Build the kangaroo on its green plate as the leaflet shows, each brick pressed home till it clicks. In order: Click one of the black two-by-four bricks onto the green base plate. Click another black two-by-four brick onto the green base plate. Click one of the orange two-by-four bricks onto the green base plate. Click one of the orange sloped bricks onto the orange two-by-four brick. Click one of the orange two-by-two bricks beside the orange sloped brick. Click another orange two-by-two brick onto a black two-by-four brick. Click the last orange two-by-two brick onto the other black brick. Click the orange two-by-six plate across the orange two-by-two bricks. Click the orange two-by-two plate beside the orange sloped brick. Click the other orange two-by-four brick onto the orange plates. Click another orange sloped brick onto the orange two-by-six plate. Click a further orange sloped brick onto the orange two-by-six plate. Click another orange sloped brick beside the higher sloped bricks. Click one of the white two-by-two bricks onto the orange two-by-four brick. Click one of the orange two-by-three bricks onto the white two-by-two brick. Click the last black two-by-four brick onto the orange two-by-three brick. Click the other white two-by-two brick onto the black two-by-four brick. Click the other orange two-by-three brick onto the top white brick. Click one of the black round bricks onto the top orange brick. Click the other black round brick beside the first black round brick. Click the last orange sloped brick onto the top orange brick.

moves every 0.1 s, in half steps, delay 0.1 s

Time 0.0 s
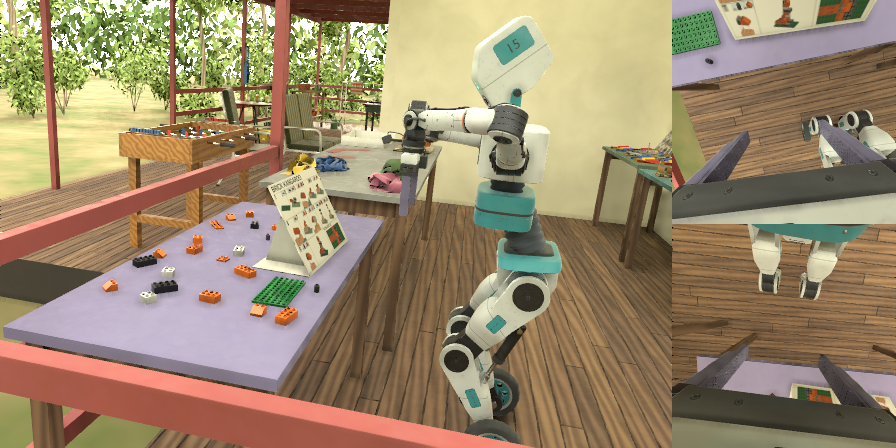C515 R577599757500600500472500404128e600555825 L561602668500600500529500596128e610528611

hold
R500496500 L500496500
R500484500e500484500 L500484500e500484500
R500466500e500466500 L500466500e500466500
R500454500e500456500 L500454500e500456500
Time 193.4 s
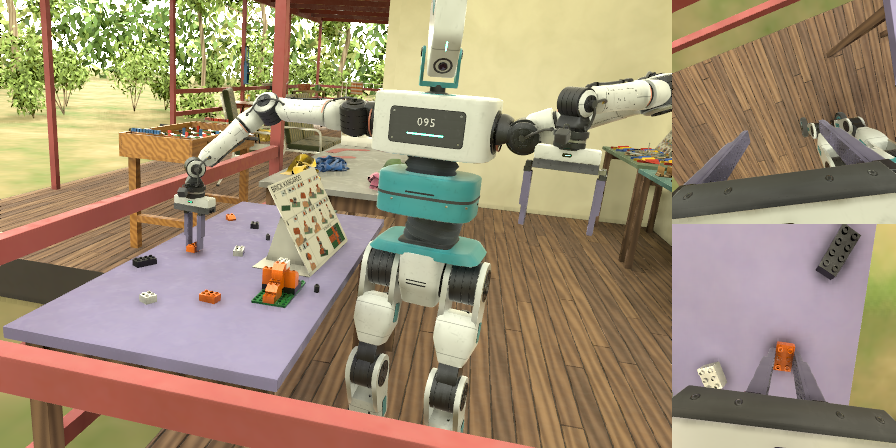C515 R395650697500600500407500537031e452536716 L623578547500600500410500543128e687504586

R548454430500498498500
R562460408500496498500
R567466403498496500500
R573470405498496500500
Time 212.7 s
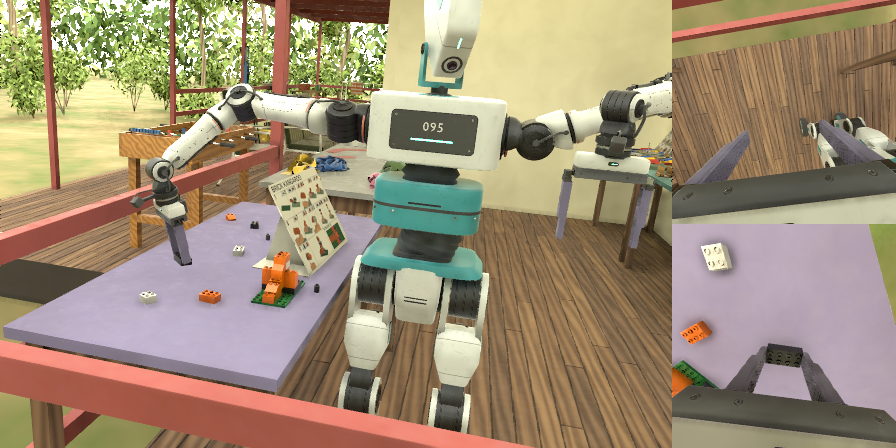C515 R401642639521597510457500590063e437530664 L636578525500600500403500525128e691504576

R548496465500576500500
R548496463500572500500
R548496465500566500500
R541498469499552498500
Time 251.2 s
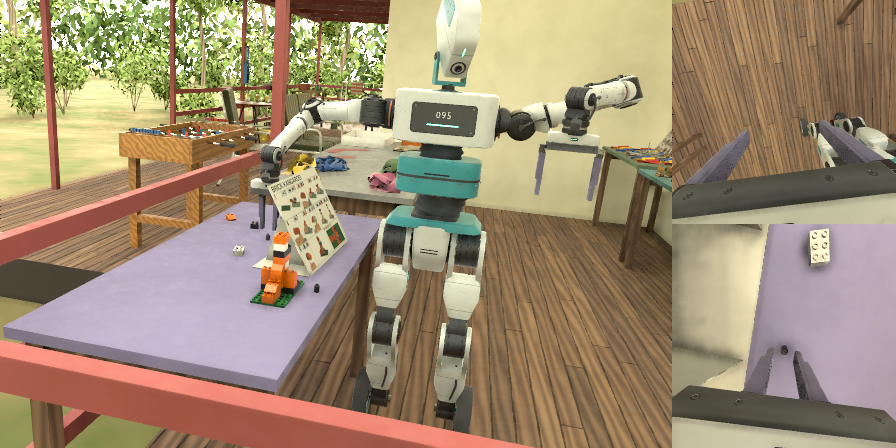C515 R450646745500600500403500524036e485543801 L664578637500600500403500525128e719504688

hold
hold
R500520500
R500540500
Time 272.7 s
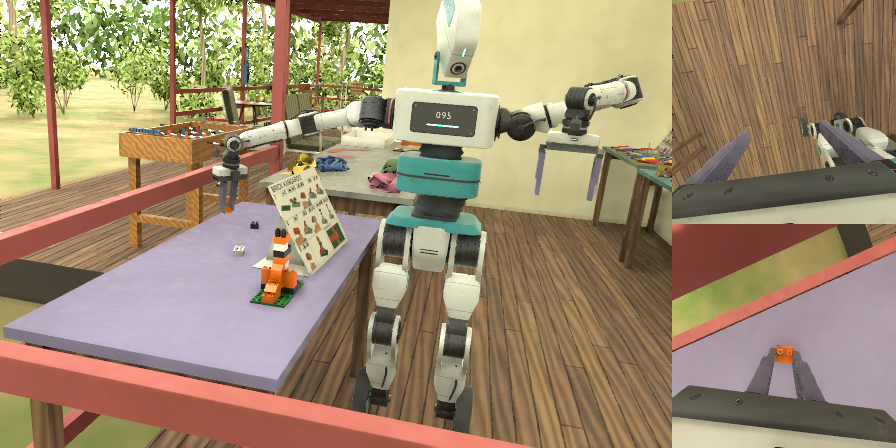C515 R405640780491599509568500573031e480553794 L664578637500600500403500525128e719504688

R501468381500462500500e473486475
R505468382500460500500e474486473
R509470381498458500500e471488468
R513470382499456498500e473486467
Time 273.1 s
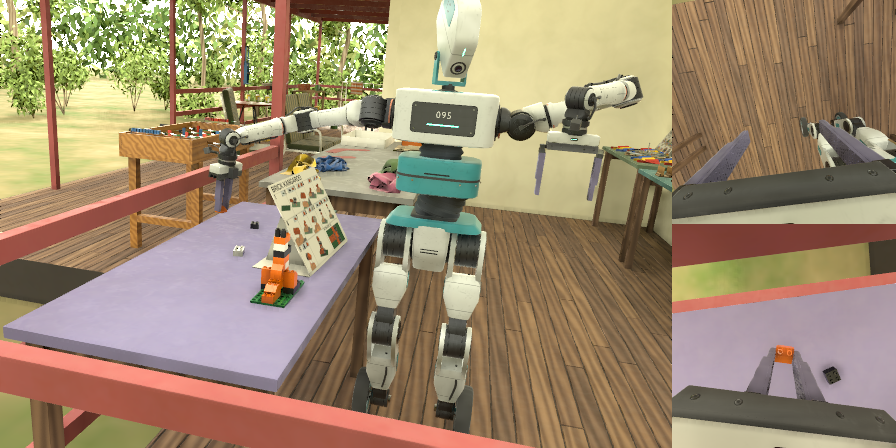C515 R405633753489599506544500590031e474550788 L664578637500600500403500525128e719504688

R515470382498454500500e470484462
R519470381498454500500e469482457
R525470383498454500500e473482458
R531470384500454500500e473484452
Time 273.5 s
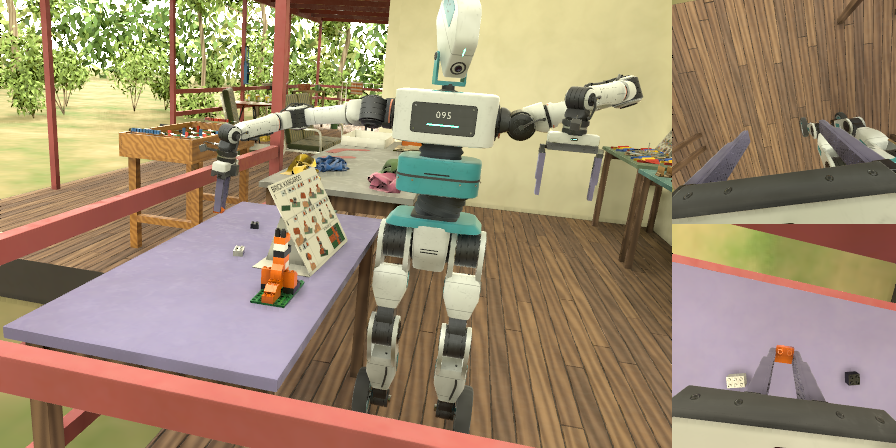C515 R409626727488599501510500599031e468546779 L664578637500600500403500525128e719504688

R534470387500452500500
R536470387498452500500
R544470389499452498500
R548470390500452498500
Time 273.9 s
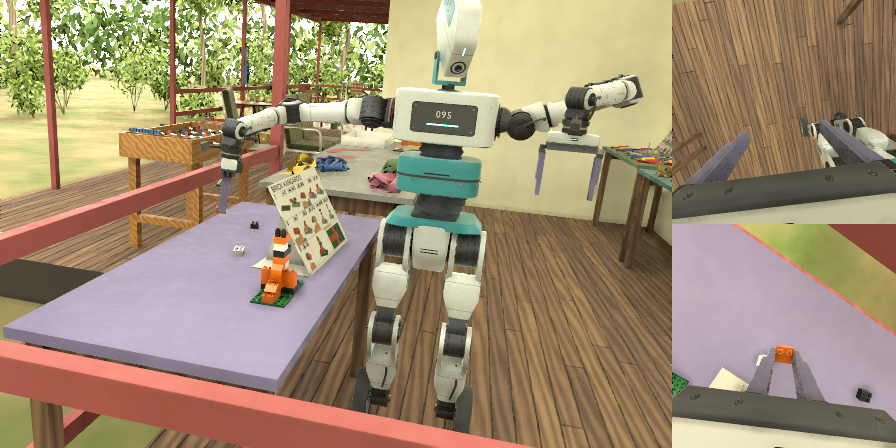C515 R417620703488599497474500597031e462541767 L664578637500600500403500525128e719504688

R552472391500454500500
R558472393498454500500
R561472396498454500500
R562472398498456500500
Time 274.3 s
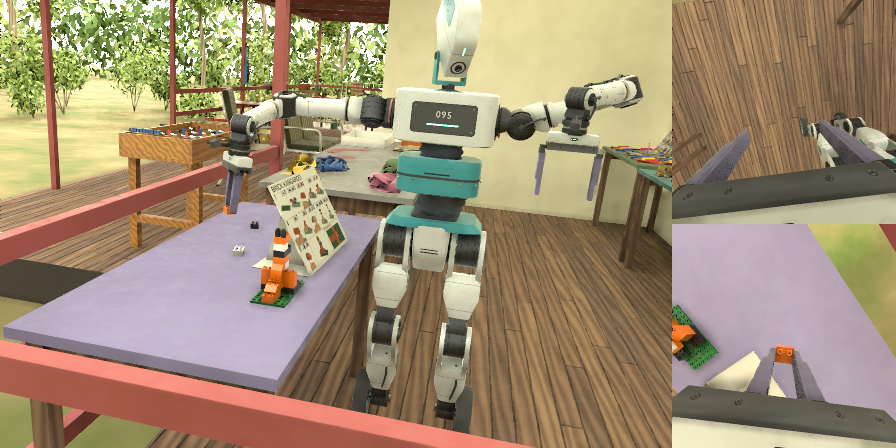C515 R429614679490599493442500581031e459534752 L664578637500600500403500525128e719504688

R568474401500458500500
R571476404500458500500
R575476405498460500500e507468423
R577476408499462498500
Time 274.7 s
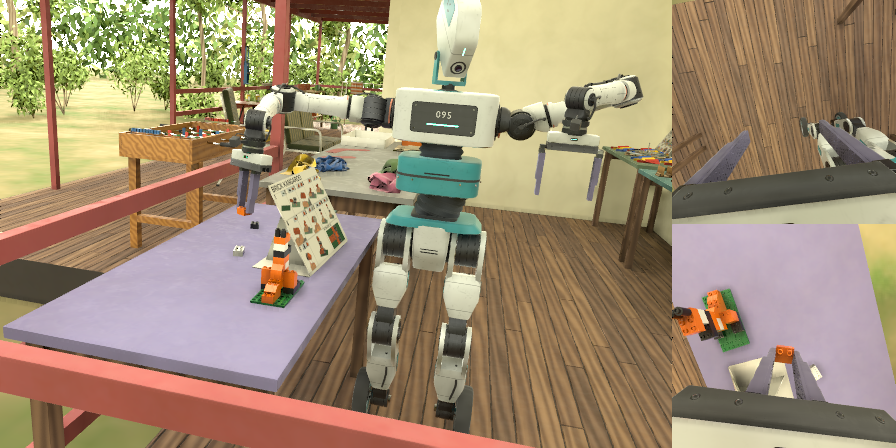C515 R444608657492599491419499558031e459528735 L664578637500600500403500525128e719504688

R578476408498464500500
R582482411500466500500
R580484417500470500500
R575490424498474500500
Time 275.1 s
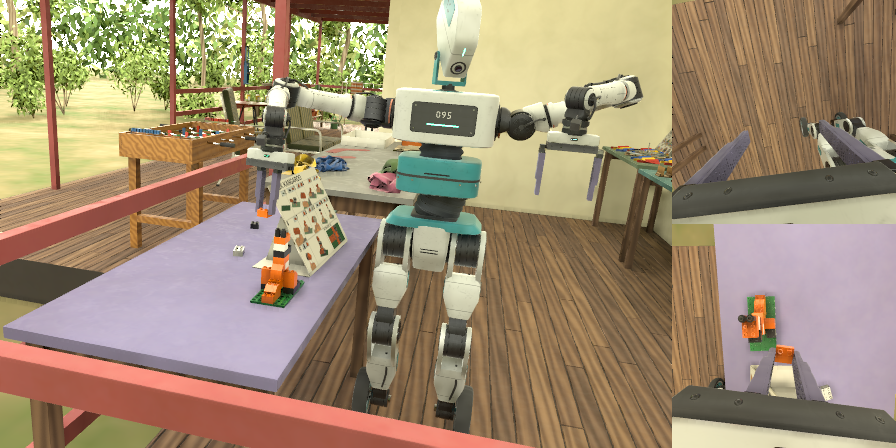C515 R462604638495599489406499535031e464523717 L664578637500600500403500525128e719504688

R553504445498482500500
R530516470498490500500e514500468
R511514488e505500487
Re500498498
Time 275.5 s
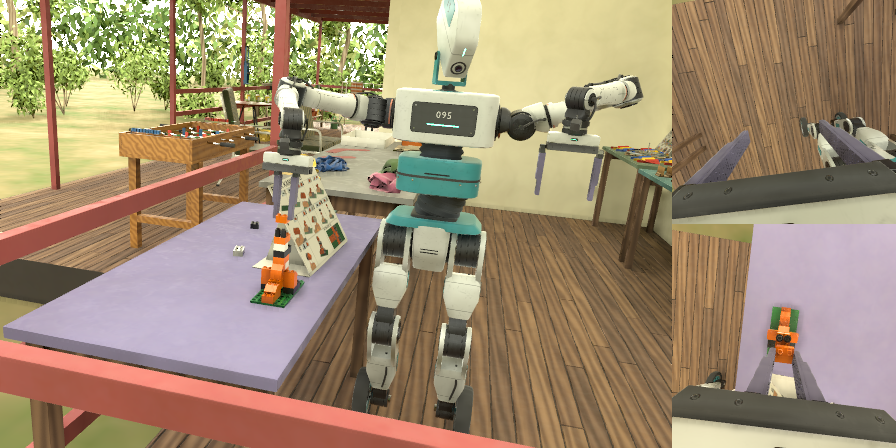C515 R472605627497599488403500524031e467523709 L664578637500600500403500525128e719504688

hold
hold
R500516500502500500500
R500532502
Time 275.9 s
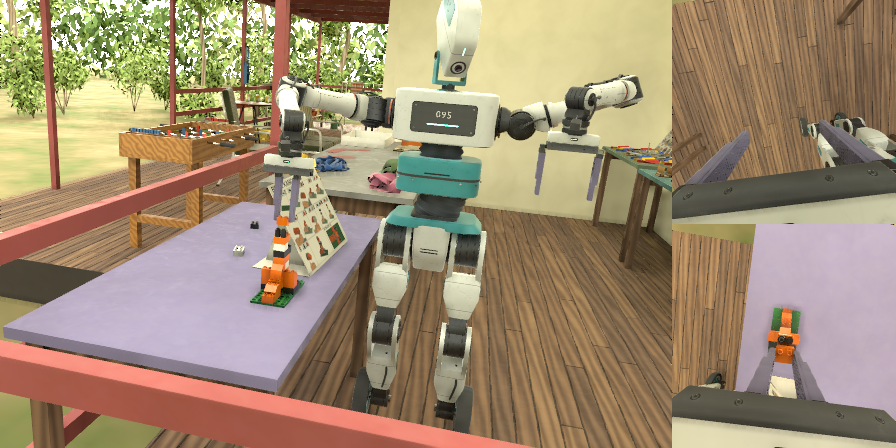C515 R472605627497599488403500524031e467523708 L664578637500600500403500525128e719504688

R500530500
R499516498
R499508498
R500506498
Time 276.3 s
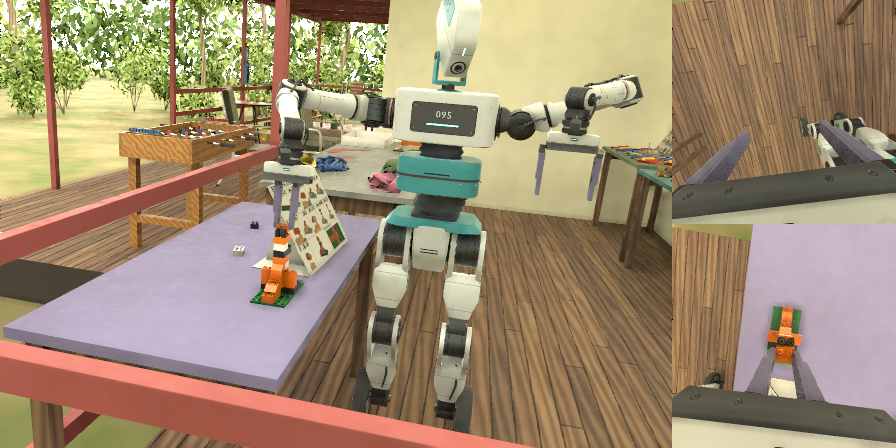C515 R472611627497599489403500524031e467525707 L664578637500600500403500525128e719504688

R500504500
R500506500
R500510500
R500512500
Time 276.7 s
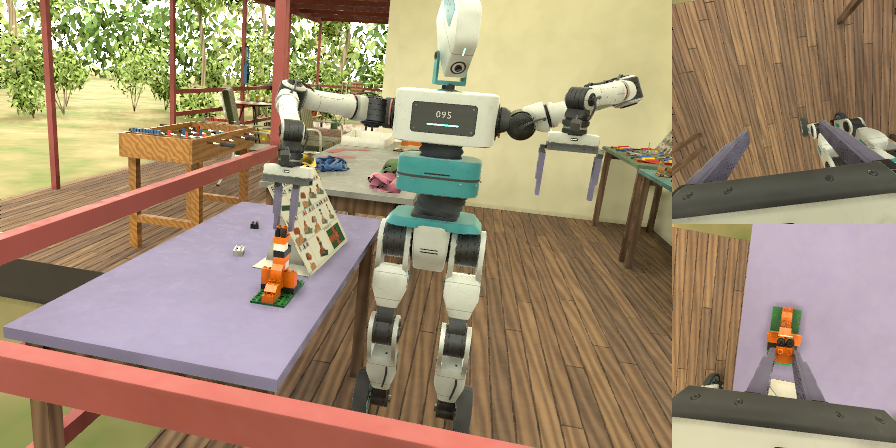C515 R472612627497599489403500524031e467525707 L664578637500600500403500525128e719504688

R500516500
R500518500
hold
hold
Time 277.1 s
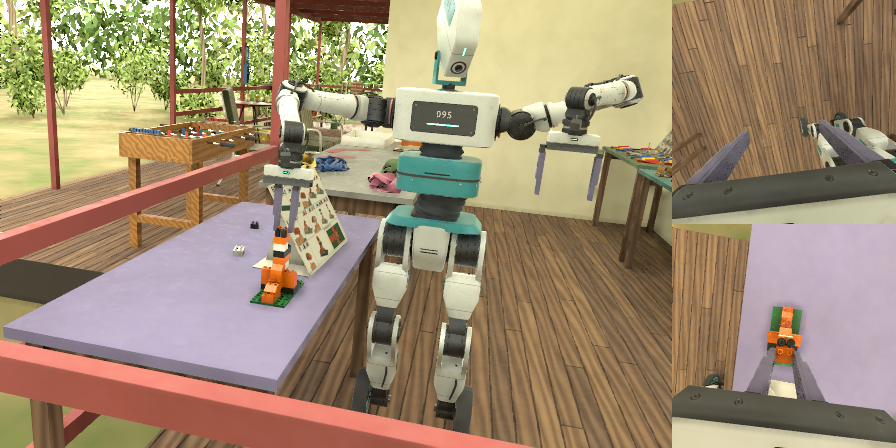C515 R472613627497599488403499524031e467526707 L664578637500600500403500525128e719504688

R498506500
R500502500
R500500500
hold
hold
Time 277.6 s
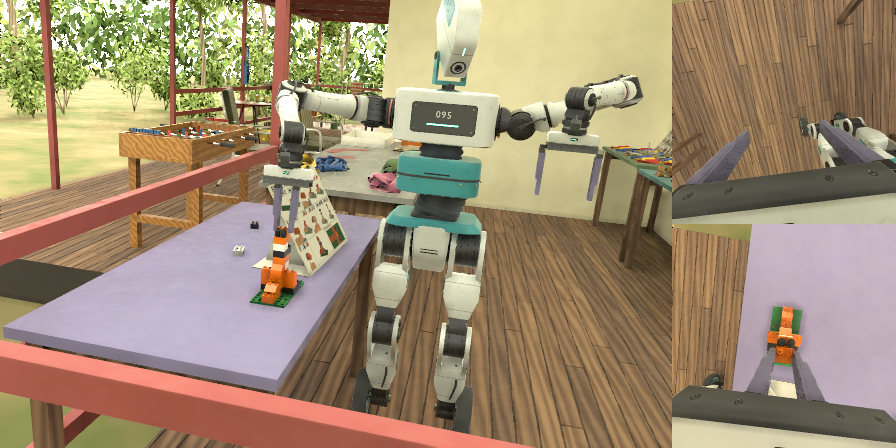C515 R472613627497599488403500524031e467526707 L664578637500600500403500525128e719504688

R500500500500500500515
R500500500500500500509
hold
hold
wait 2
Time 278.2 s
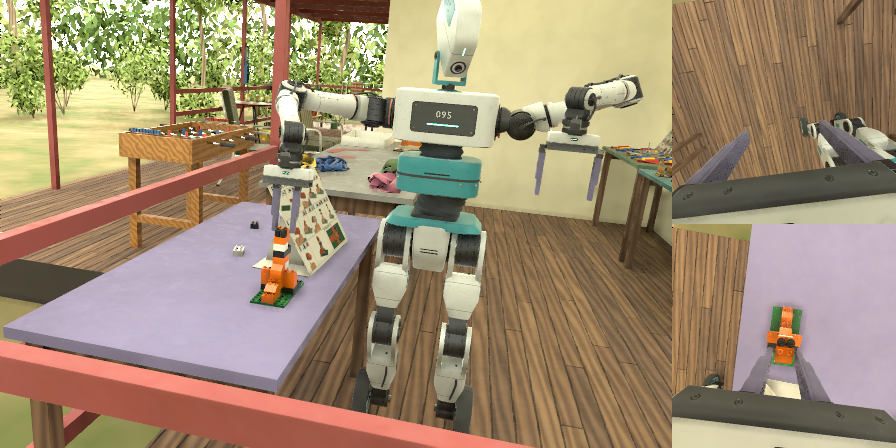C515 R472613627497599488403500524040e467526707 L664578637500600500403500525128e719504688

R500488500
R500468500
R503450519502500499500
R508438549
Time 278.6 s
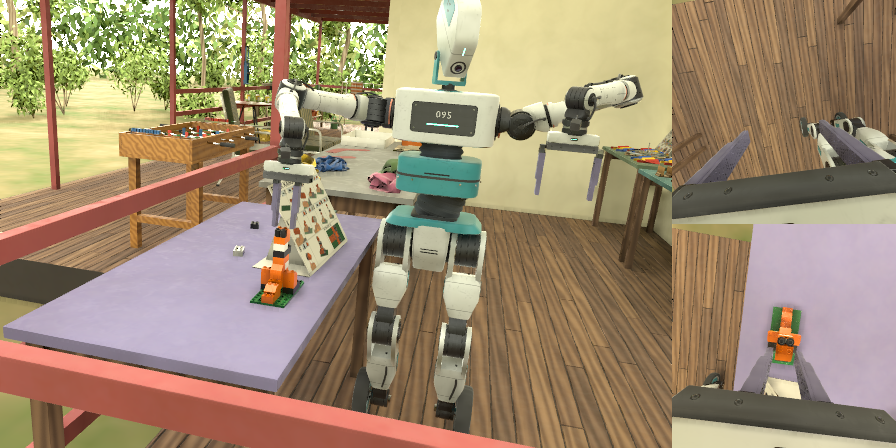C515 R472608627497599489403500524040e467525708 L664578637500600500403500525128e719504688

R513440580504500499500
R518448601506500500500
R520454610507500498500e477494591
R521458614509500496500
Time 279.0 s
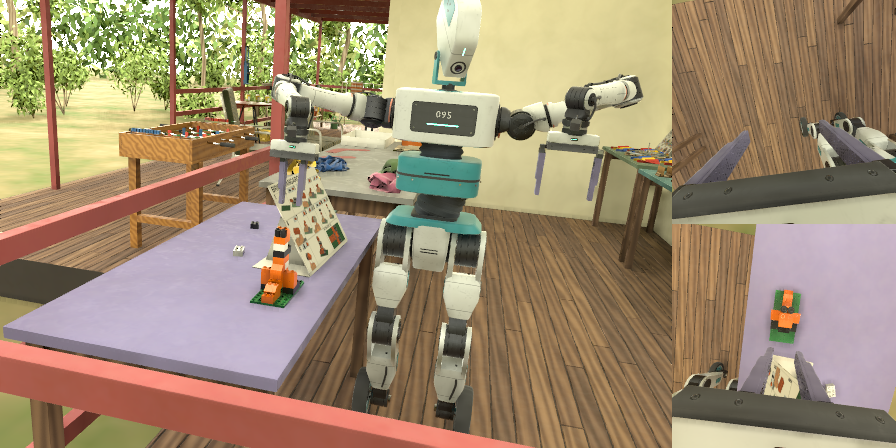C515 R475596646497600491403499524040e462521722 L664578637500600500403500525128e719504688

R522460617509500496500
R522460617509500498500
R521464614509500498500
R520466608509500498500
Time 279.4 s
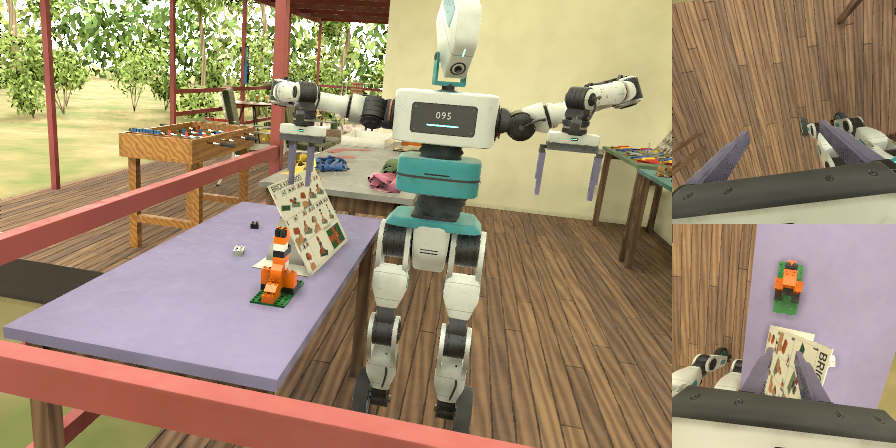C515 R480586673499600496403500524040e459527747 L664578637500600500403500525128e719504688

R517472591509500498500
R512480567
R506488541
R502496517
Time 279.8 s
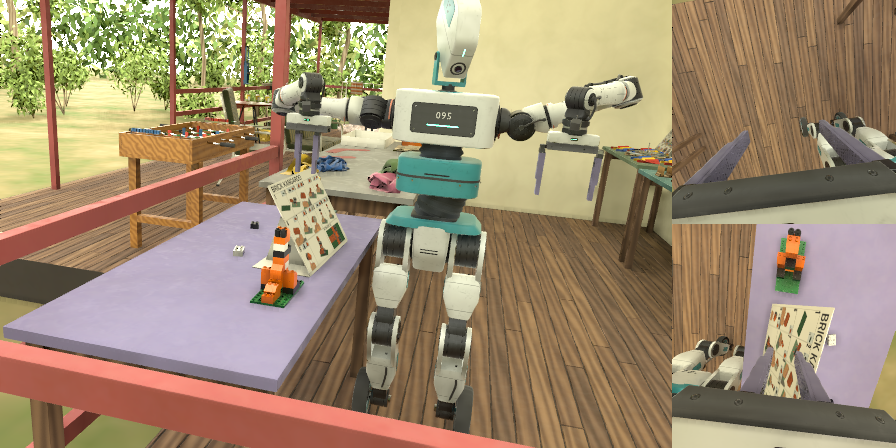C515 R483581688499600498403500523040e459533756 L664578637500600500403500525128e719504688

R501500504
hold
hold
hold
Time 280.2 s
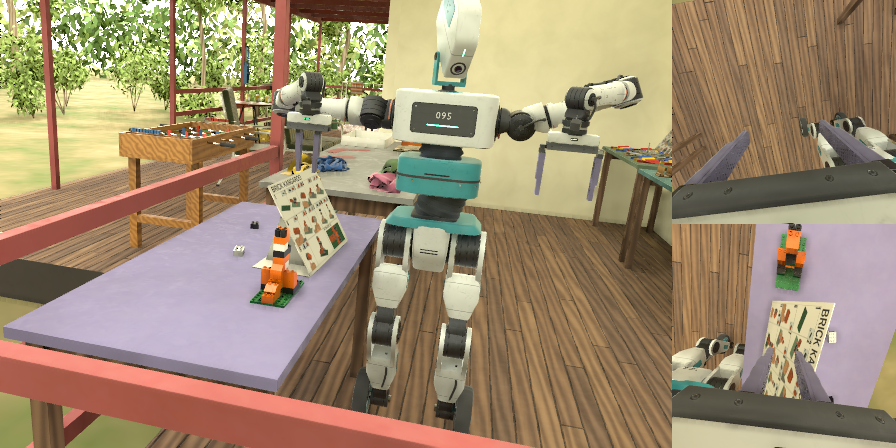C515 R483581689500600500403500524040e460534758 L664578637500600500403500525128e719504688

hold
hold
hold
hold
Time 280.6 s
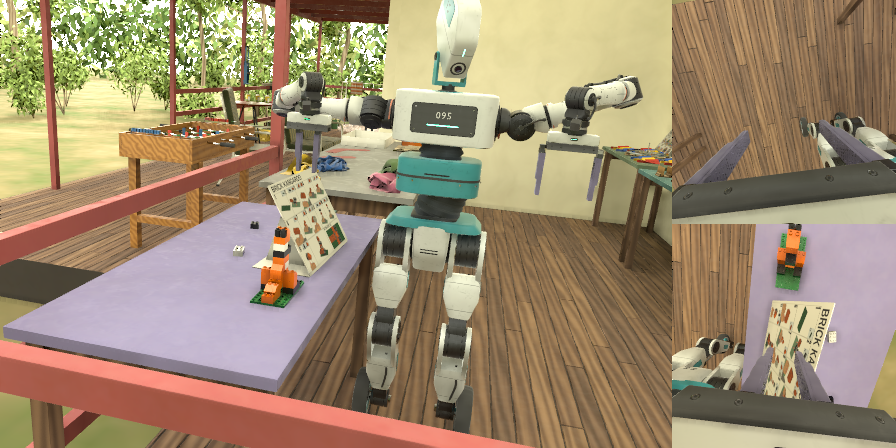C515 R483581689500600500403500524040e459534757 L664578637500600500403500525128e719504688

hold
hold
hold
hold
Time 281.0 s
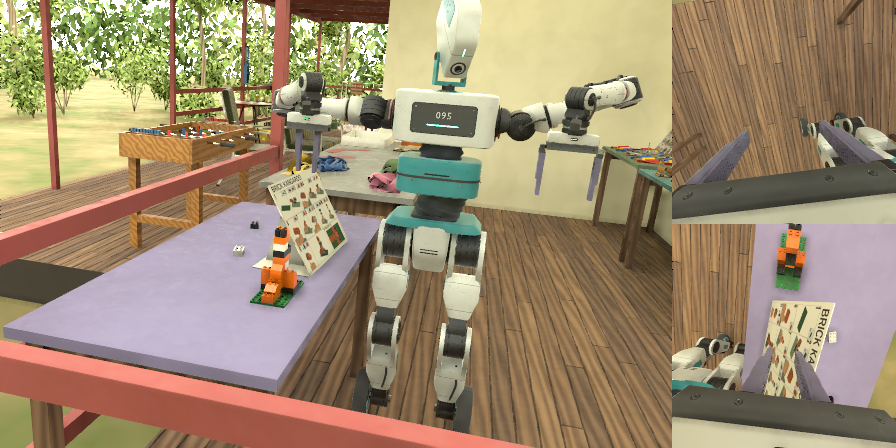C515 R483581689500600500403500524040e459534757 L664578637500600500403500525128e719504688

done
